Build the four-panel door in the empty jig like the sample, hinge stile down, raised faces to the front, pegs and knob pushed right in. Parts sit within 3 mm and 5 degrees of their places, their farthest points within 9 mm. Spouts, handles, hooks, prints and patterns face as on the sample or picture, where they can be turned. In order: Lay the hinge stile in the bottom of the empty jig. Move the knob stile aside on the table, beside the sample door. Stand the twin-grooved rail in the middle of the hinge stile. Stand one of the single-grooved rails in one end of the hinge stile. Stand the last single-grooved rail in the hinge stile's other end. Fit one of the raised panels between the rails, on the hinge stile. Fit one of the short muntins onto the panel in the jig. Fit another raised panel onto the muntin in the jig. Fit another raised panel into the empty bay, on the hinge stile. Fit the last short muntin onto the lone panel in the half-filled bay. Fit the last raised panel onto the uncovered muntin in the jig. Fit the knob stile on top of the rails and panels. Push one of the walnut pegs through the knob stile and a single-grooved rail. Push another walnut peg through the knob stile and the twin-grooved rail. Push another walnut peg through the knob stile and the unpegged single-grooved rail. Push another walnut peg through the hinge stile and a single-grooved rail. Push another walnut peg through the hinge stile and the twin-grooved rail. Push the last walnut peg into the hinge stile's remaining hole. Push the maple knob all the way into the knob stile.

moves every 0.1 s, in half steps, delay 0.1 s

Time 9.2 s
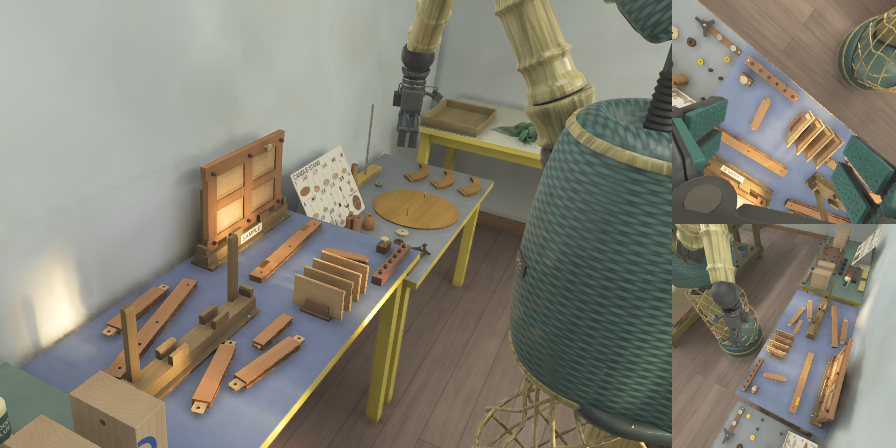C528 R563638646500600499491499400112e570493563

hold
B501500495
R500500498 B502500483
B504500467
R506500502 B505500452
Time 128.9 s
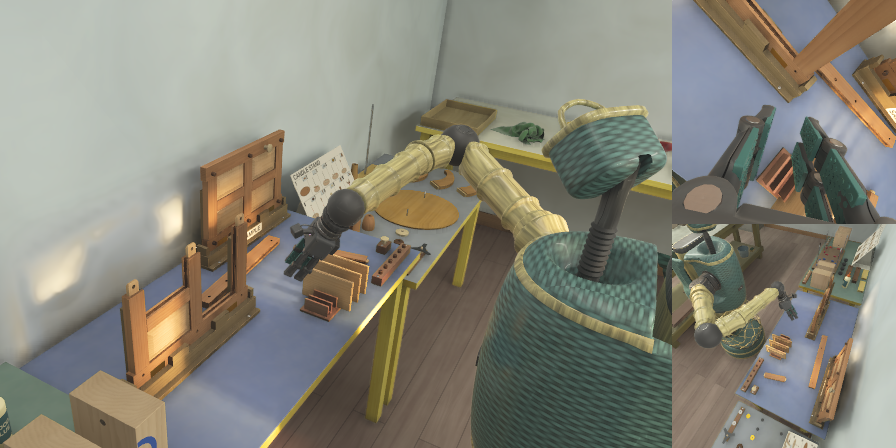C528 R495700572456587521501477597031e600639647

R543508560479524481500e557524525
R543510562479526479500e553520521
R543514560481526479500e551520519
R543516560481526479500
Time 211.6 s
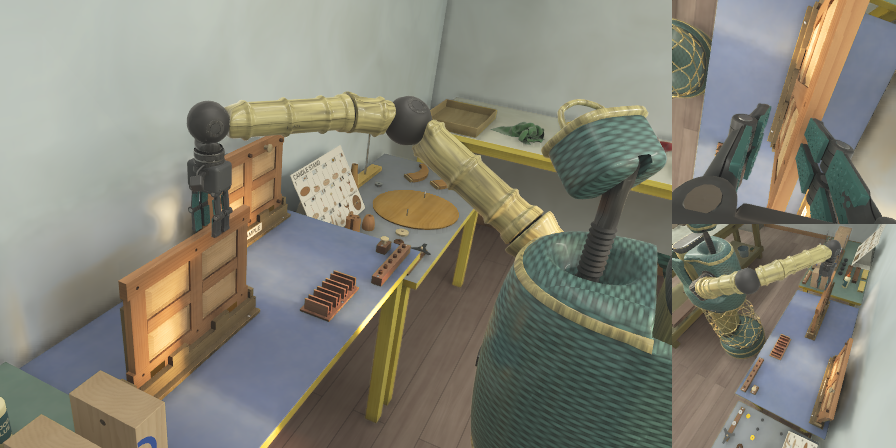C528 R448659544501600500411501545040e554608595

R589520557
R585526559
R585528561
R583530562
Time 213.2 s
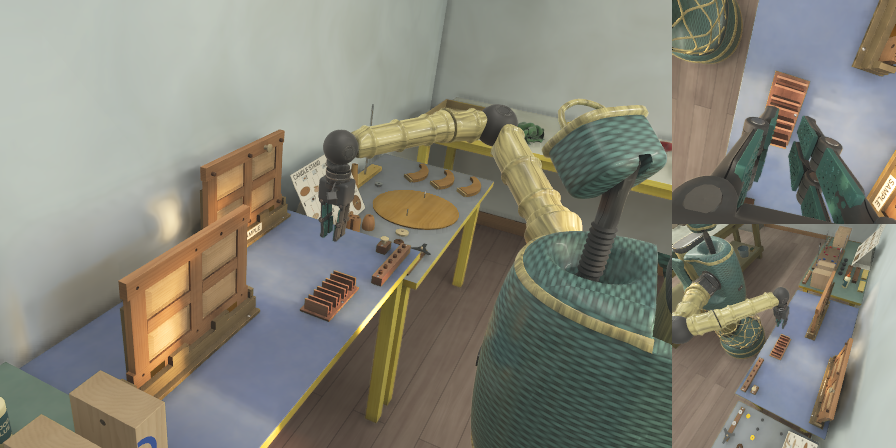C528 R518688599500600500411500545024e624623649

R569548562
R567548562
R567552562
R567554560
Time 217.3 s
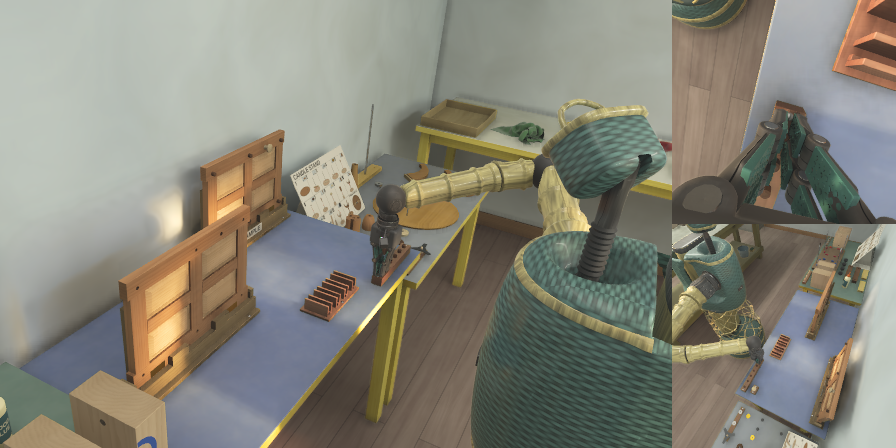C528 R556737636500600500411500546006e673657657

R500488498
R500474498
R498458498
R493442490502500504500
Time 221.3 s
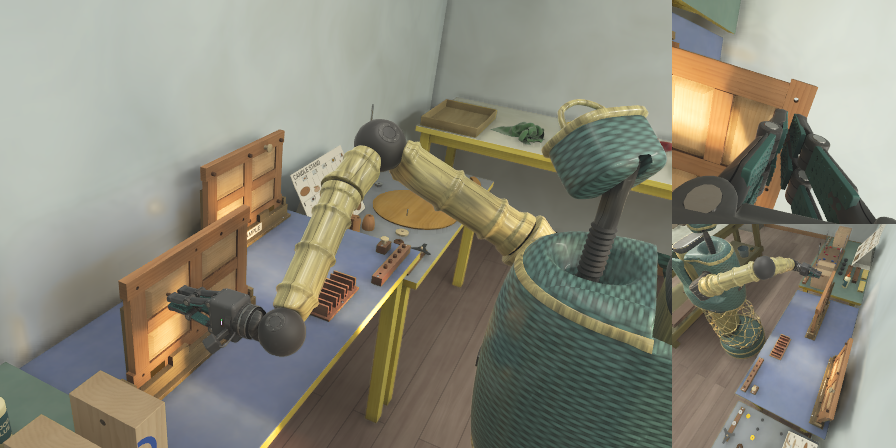C528 R438676492412507547494400503006e535613563

R446494509504498508500
R469498514
R487500511
hold
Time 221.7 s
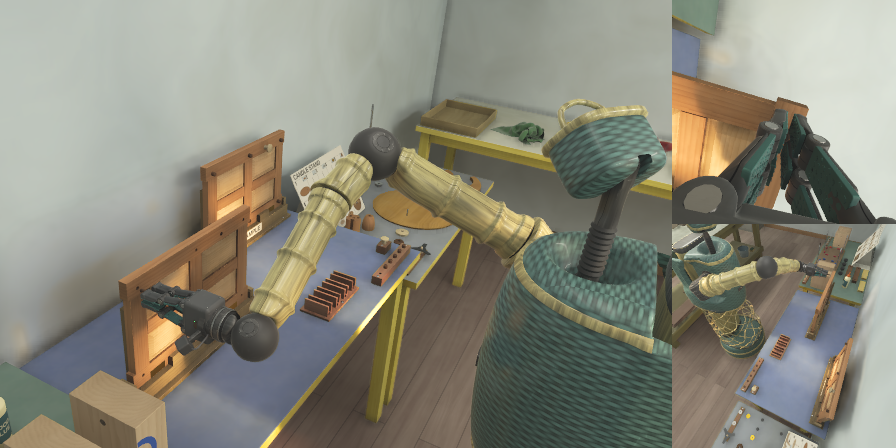C528 R428675493411501546499400500006e532616557

hold
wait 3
R500500502
hold
hold
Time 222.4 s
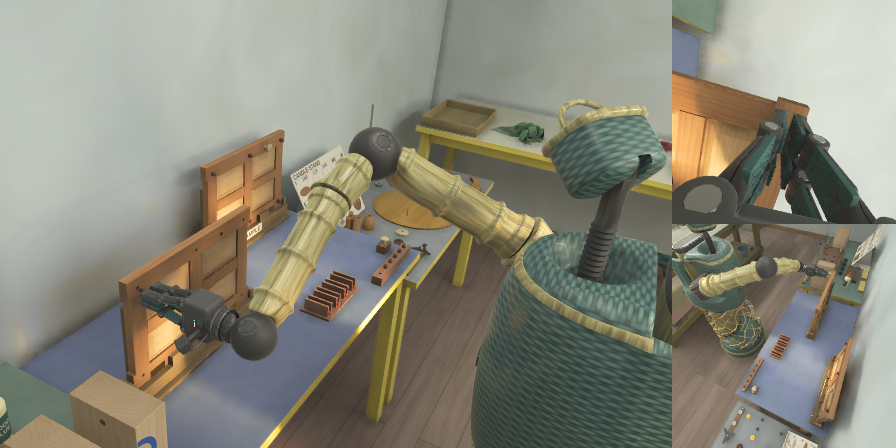C528 R427675493411501546499400500006e532616558

hold
R496500502
R490500507500500502500
R486500507
R484500507
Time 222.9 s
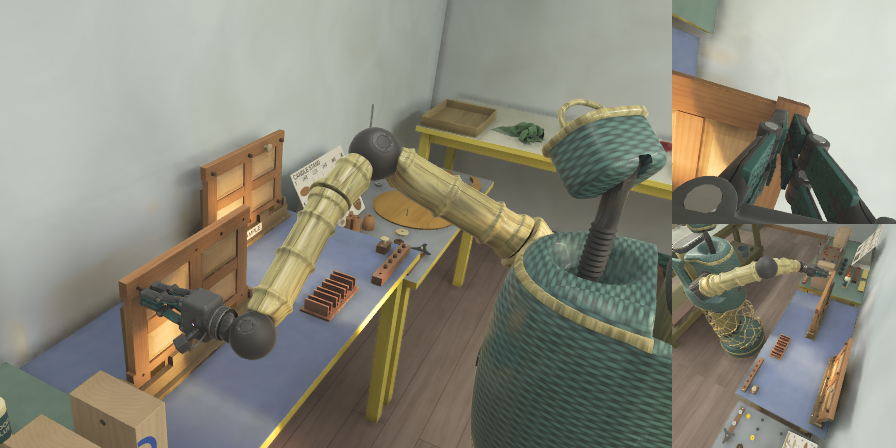C528 R426675494411500546499400500006e532616558

R482498509
R481500511
R481500511
R483500511
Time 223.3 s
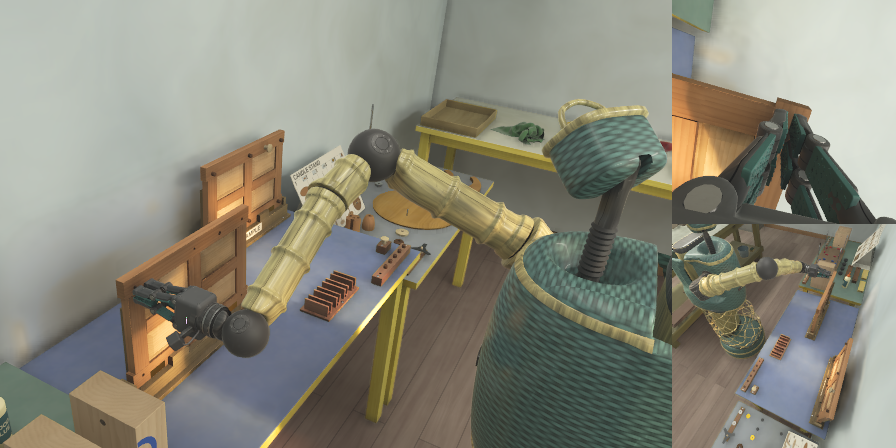C528 R423675496411500546500400500006e532617558

R486500507
R492500504
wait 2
R494500504
R492500506
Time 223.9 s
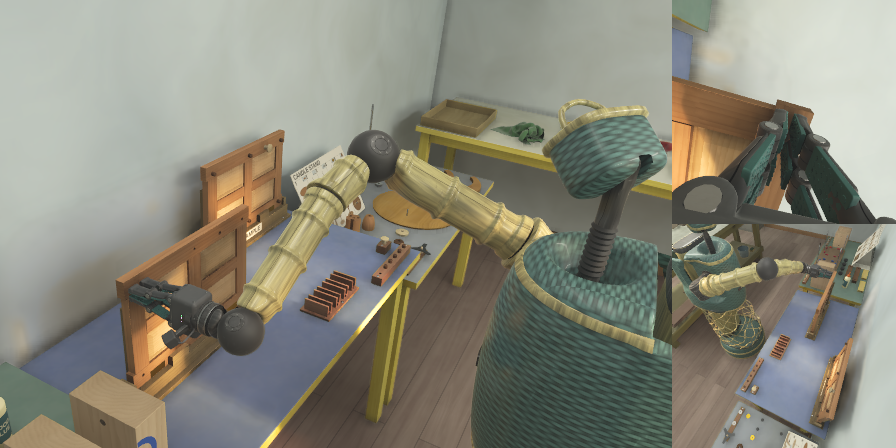C528 R421675497411500546500400500006e532618558

R486500509
R483500511
R484500509
R484500509
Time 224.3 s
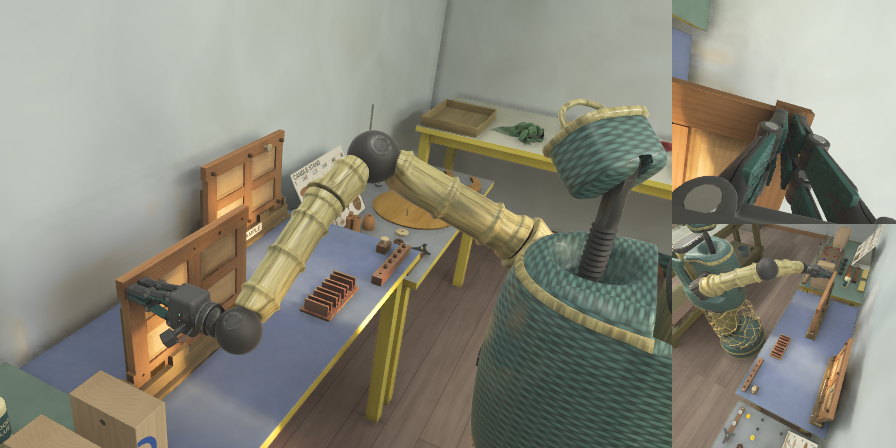C528 R420675497411500546500400500006e531618558

R484500509500500500500
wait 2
R492500504
R500500500500500500518
R502500500
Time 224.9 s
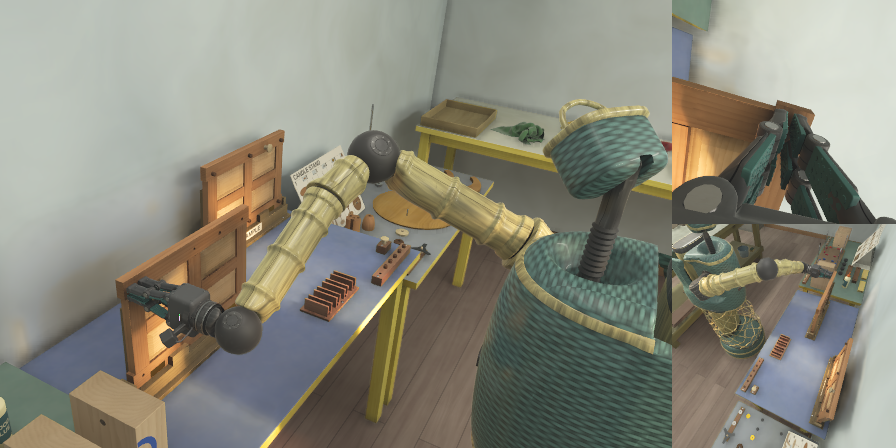C528 R420675497411500546499400499006e531618558

hold
hold
hold
hold
hold
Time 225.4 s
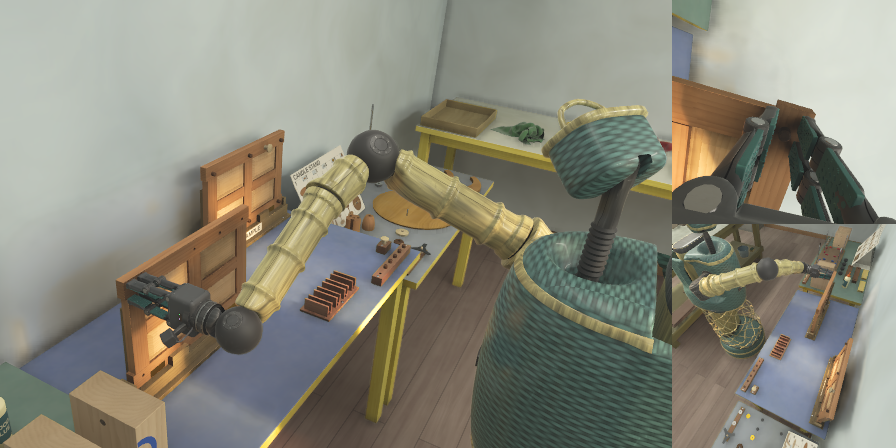C528 R420675497411501546499400499024e532618558

hold
R502498498
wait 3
R506500496
R514500493
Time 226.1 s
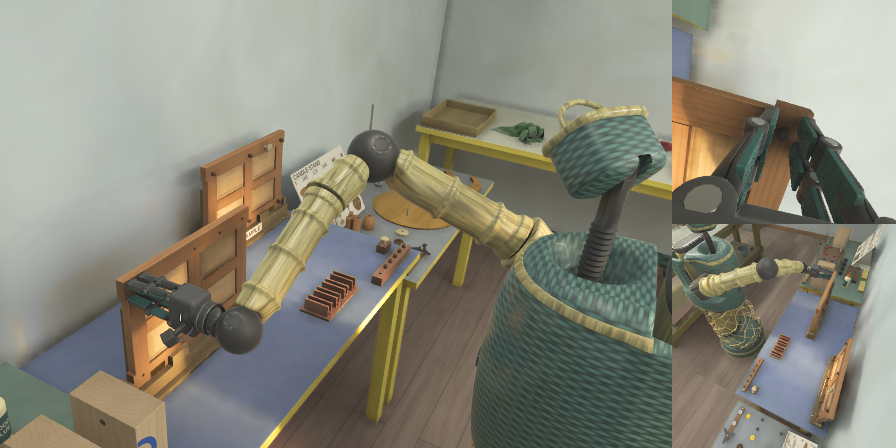C528 R420675497411501546499400500024e532618558

R533500488498500498500
R555502489496500492500
R579506508493500486500
R592510533491502482500e530480569
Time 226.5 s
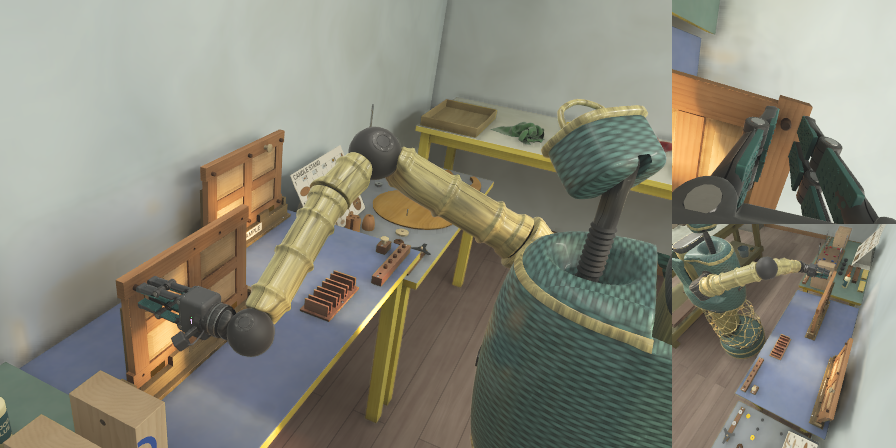C528 R427675495411504546497400501024e533616559

R593512553491502480500
R588514563489500481500
R582514568489500481500
R578516574489502479500
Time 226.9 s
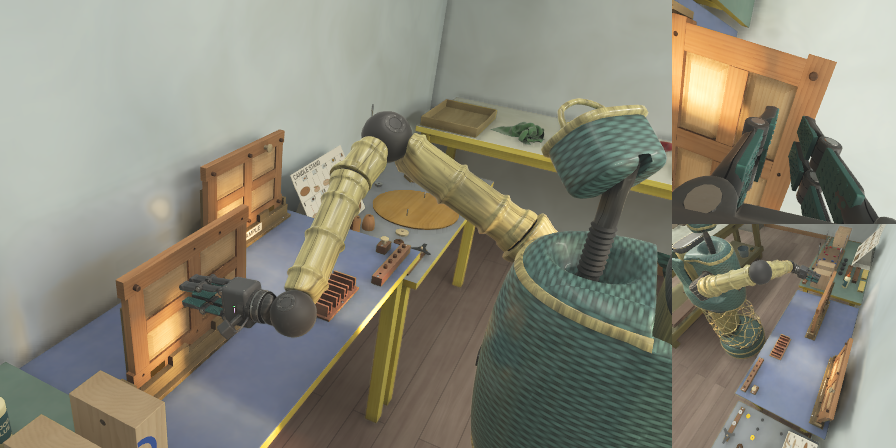C528 R447678504412519545483402508024e541611576

R576518578489502479500
R576518578489502479500
R574518578491502478500e567502595
R572518580491502478500
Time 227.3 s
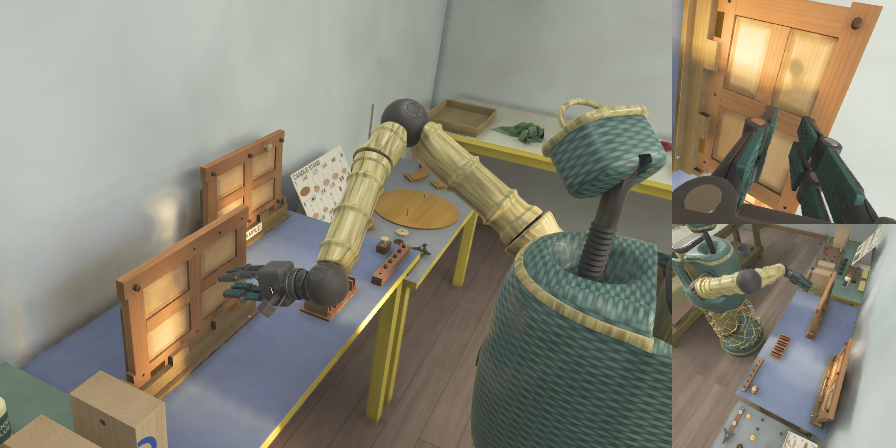C528 R464681521417535543469406516024e554609596

R571520582489502479500
R571518582489500479500
R571520584489500479500
R571520584489502479500e595518585
